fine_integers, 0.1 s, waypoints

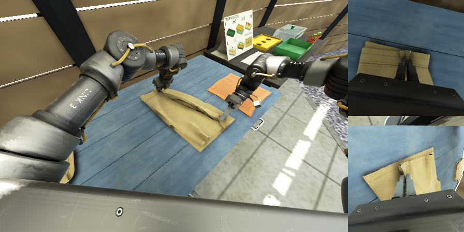R 505 -213 836, -48 45 -75, -52 54 66, 4. L 705 151 835, 29 37 -88, 70 -71 -7, 6. Base. Head 5 52. Camera 125 6 1313, 61 5 -79, 9 -100 0
50528,-21320,83565,10219,-24915,-9284,420,70517,15052,83462,-26287,-10479,-6116,630,0,0,0,872,9080

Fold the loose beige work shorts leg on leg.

50893,-21804,82939,10221,-24936,-9232,555,70750,14860,83038,-26289,-10461,-6155,666,16,0,-10,911,8999
